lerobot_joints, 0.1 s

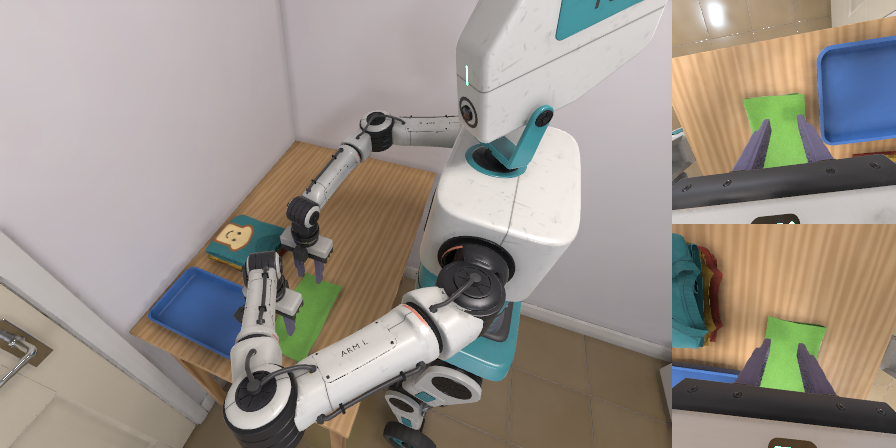R joints 84 -7 -102 73 87 -77 -12, 419 100 858, 0 0 -100, -100 -5 0, 46. L joints 88 57 -108 111 82 -72 -32, 411 268 858, 0 0 -100, 100 5 0, 46. Torso joints 397. Base. Camera 105 548 1662, 31 -60 -74, -90 -44 -1
{"right_j1.pos": 83.8, "right_j2.pos": -6.7, "right_j3.pos": -102.4, "right_j4.pos": 73.3, "right_j5.pos": 87.2, "right_j6.pos": -77.0, "right_j7.pos": -11.6, "right_grip.pos": 36, "left_j1.pos": 88.4, "left_j2.pos": 57.3, "left_j3.pos": -108.1, "left_j4.pos": 111.5, "left_j5.pos": 81.8, "left_j6.pos": -72.2, "left_j7.pos": -31.8, "left_grip.pos": 36, "t1.pos": 397.5, "forward.pos": 0.0, "left.pos": 0.0, "turn_left.pos": 0.0}

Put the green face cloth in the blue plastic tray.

{"right_j1.pos": 85.7, "right_j2.pos": -6.6, "right_j3.pos": -102.3, "right_j4.pos": 74.2, "right_j5.pos": 88.9, "right_j6.pos": -77.5, "right_j7.pos": -11.3, "right_grip.pos": 36, "left_j1.pos": 90.3, "left_j2.pos": 57.8, "left_j3.pos": -107.9, "left_j4.pos": 112.2, "left_j5.pos": 83.3, "left_j6.pos": -73.6, "left_j7.pos": -31.9, "left_grip.pos": 36, "t1.pos": 385.0, "forward.pos": 0.0, "left.pos": 0.0, "turn_left.pos": 0.0}
